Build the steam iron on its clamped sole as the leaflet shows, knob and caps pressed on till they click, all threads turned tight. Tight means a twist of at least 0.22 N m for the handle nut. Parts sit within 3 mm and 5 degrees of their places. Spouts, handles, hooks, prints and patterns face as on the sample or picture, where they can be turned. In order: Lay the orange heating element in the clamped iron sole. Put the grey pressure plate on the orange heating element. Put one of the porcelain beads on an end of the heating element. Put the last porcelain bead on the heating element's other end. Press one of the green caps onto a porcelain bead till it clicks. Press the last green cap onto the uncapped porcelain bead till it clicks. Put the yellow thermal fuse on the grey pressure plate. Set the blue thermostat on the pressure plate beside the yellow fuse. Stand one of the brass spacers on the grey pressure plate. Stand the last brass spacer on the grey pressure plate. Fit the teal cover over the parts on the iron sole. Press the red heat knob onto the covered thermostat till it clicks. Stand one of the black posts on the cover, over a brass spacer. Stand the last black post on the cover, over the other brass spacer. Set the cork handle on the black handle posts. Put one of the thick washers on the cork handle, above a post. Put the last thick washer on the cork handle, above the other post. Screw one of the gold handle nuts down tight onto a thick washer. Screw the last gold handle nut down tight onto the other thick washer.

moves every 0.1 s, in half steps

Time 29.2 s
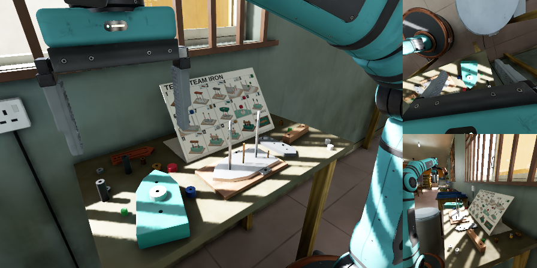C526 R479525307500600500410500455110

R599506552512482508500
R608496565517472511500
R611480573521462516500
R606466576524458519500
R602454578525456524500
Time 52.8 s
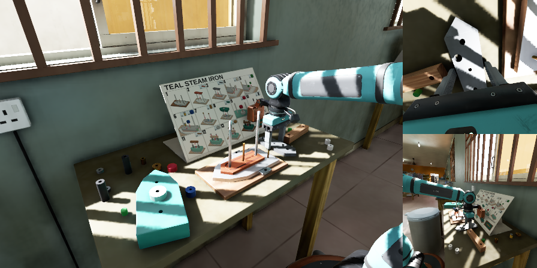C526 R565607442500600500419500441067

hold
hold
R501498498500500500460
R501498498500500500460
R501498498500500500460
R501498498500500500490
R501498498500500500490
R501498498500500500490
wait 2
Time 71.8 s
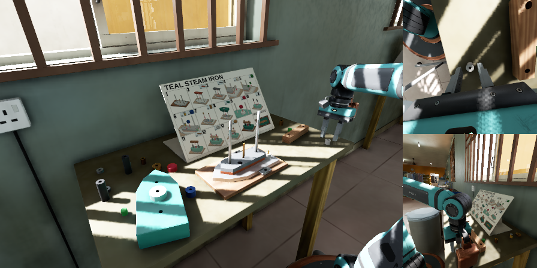C526 R618603443489599491436500577035

R500530497
R501518498
hold
hold
hold
R500496497500500500495
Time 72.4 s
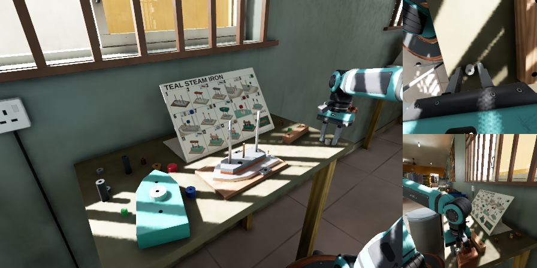C526 R618607443489599491436500577035

hold
R501498498500500500495
hold
R501498498502500501495
R500498497
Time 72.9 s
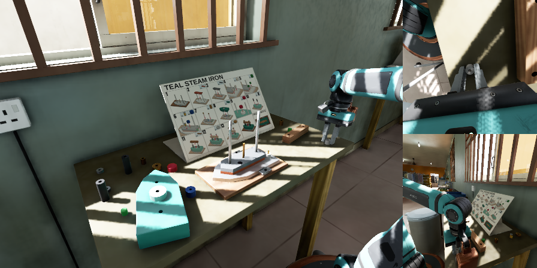C526 R618606443489599491436500577020

R500498497500500500495
hold
hold
R501498498500500500495
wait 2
R498474499
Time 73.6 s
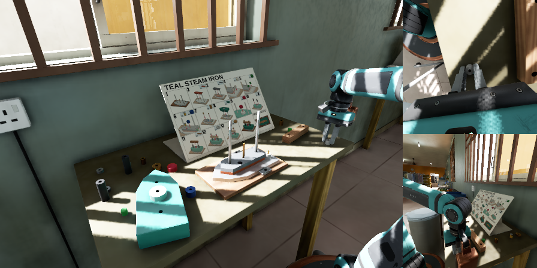C526 R618606443489599491436500577018

R493446496
R471424491
R445418485
R410428477
R382440470
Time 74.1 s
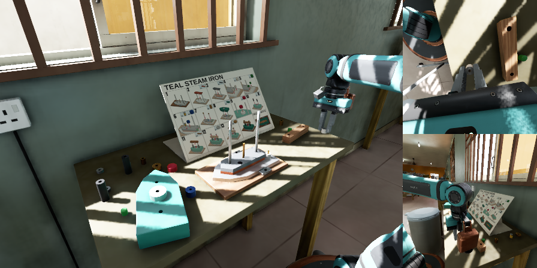C526 R611593442490599491436500577018

R365460466
R360476465
R360490465500500503500
R359496463
R360498459
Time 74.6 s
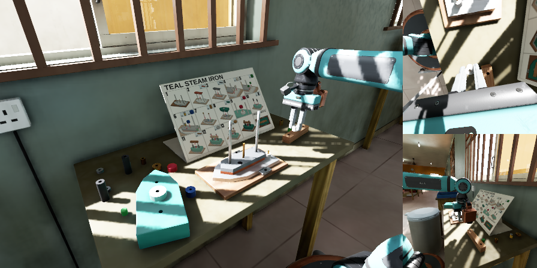C526 R577586434490599491436500577018

R361500457
R367500457
R377500458
R404508465
R437516476
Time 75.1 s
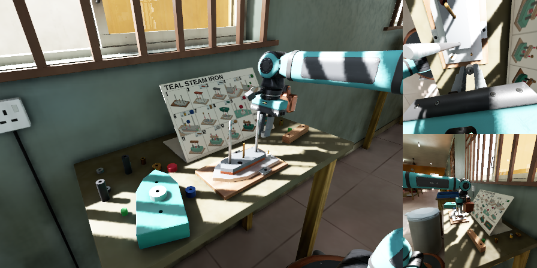C526 R547586425490599492436500577018

R466524488
R487524494
R497518497
hold
hold
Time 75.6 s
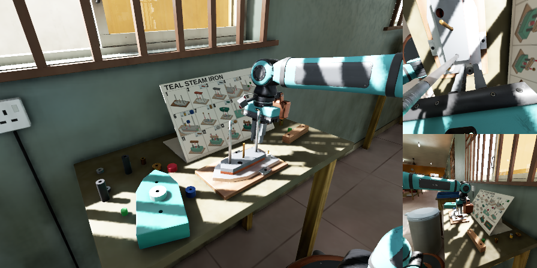C526 R543591423489599491436500577018

hold
R503504500
R503510500
R503518500
R501524498
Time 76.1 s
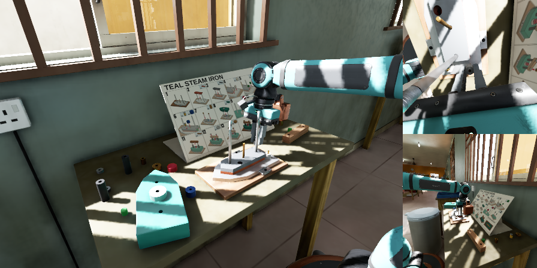C526 R543594423489599491436500577018

R501528498
R501528498
R501524498
R501518498
R501510498
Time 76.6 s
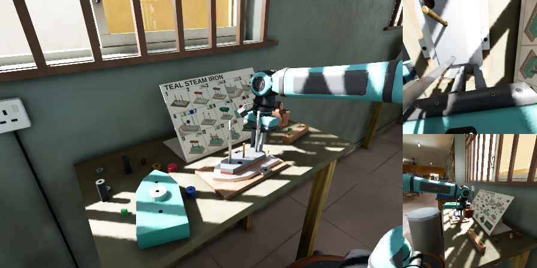C526 R543600423489599491436500577018

hold
hold
hold
R501498498500500500512
hold
hold
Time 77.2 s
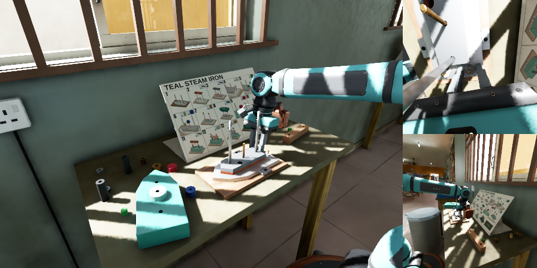C526 R543600423489599491436500577030

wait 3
R503476500500506500503
R510452503501516498500
R529424516501530498500
R548414529502542497500
R568414549503554495500
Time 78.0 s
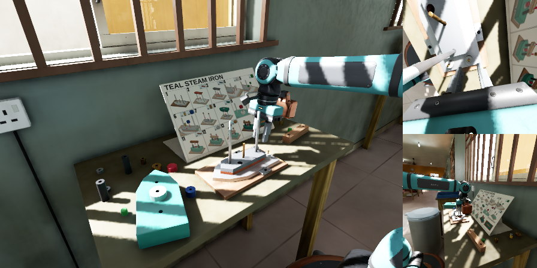C526 R548588426489599494450500587033

R581424563503562495500
R587442573503566495500
R585456579501568492500
R581472586500568492500
R579486591499568492500
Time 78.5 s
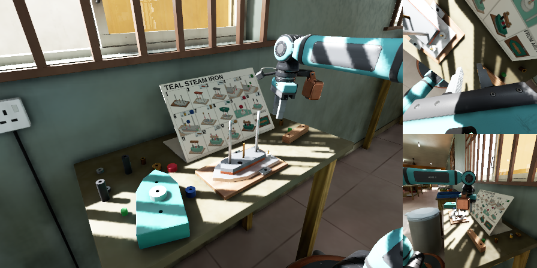C526 R566575443492600500500500600033

R576502594500568492500
R575518596499568492500
R573538596498568492500
R572558591497566492500
R565574575497558495500
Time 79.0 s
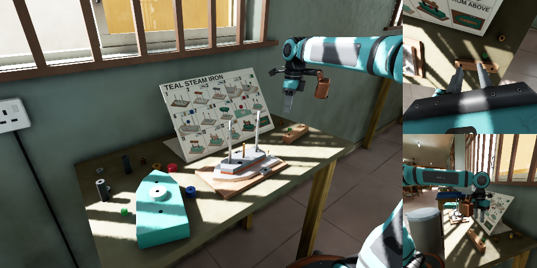C526 R584581465498600501553501585033

R554578556500546496500
R538566534500530497500
R520548517500516497500
R510526504
R503512500
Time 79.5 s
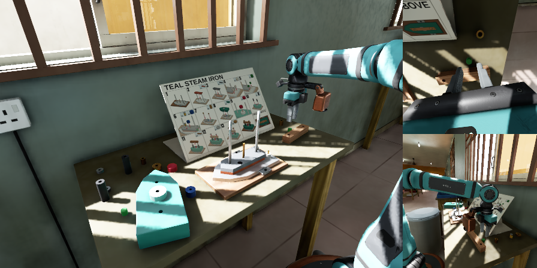C526 R592594474500600500571500570033

hold
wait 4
R499498499
hold
hold
hold
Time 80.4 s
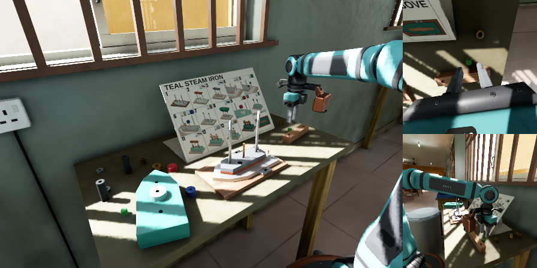C526 R592595474500600500571500570033

R499518496
R497538494500502500500
R496546496
R497540497
R500534497
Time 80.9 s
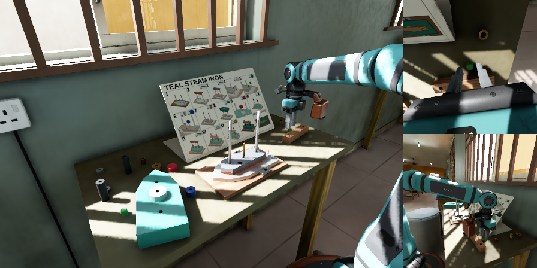C526 R591602474500600500572500570033

R500530497
R501518499
hold
hold
R500498497
hold
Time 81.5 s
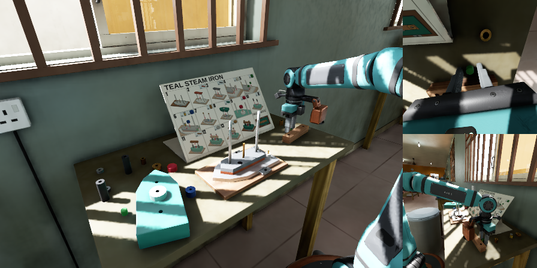C526 R591607473500600500572500570033

R500498497500500500467
hold
hold
hold
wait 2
R497472497
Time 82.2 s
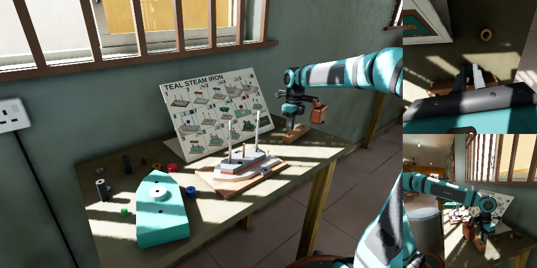C526 R591607473500600500572500570015

R494444492500498500500
R477414472500488500500
R460404447500474500500
R443406419500458500500
R437420398500444500500
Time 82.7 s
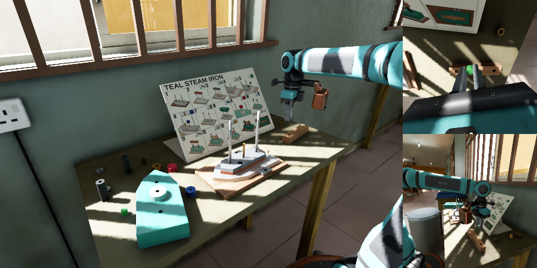C526 R583588463501600500557499582015

R434442384500432500500
R436462377498426501500
R437480375498424501500
R434490376499426503500
R427502376498426502500
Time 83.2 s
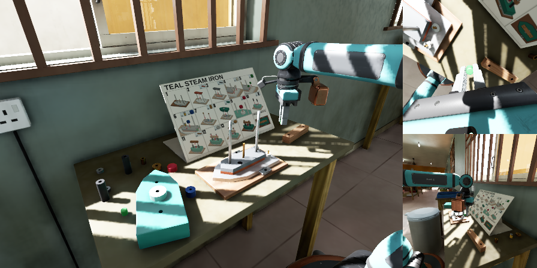C526 R569581438501600501507499600015

R421510377498428502500
R419520388498436500500
R427528403500448502500
R446538433499466502500
R468540459499482502500
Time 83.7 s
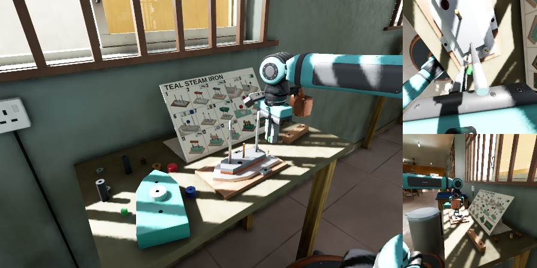C526 R552587413501600501460499592015

R485536483
R496528494
R499516497
R501506498
hold
hold
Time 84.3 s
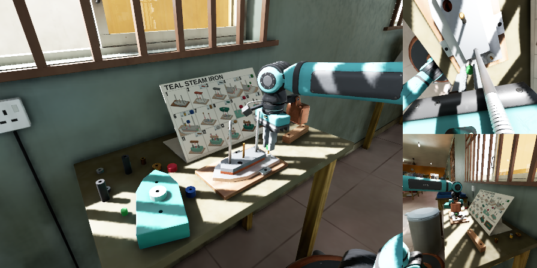C526 R551592412500600501459500591015

hold
R501504498
R501512498
R501518498
R501522498
R501524498
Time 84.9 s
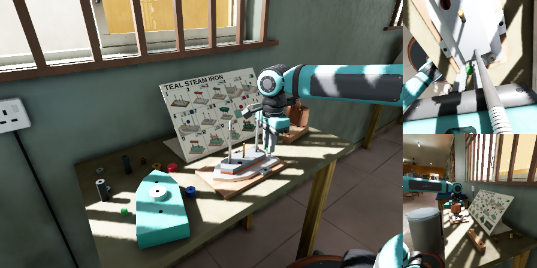C526 R551594412500600501459500591015

R501528498
R501526498
R499534497
hold
R499536497
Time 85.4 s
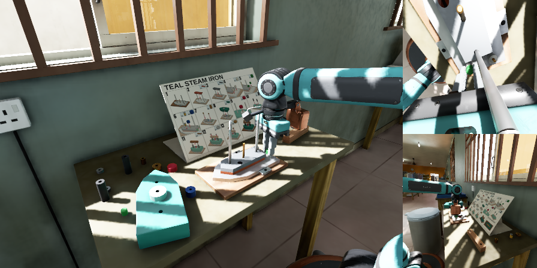C526 R551596412500600501459499591015

hold
hold
R499520497
R499506497
R501500498
